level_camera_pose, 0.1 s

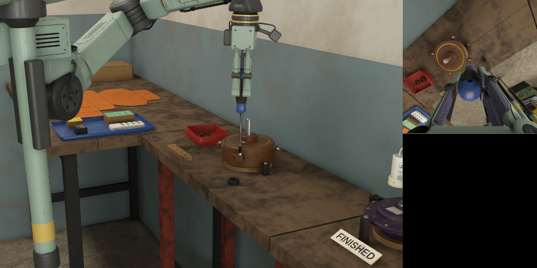R 99 259 1273, -2 100 0, -17 0 -98, 31. Base. Camera 1282, 0 28 96, 100 0 0
R525565568498600500483500402031 B500500500

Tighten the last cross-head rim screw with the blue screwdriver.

R525565568498600499533500406022
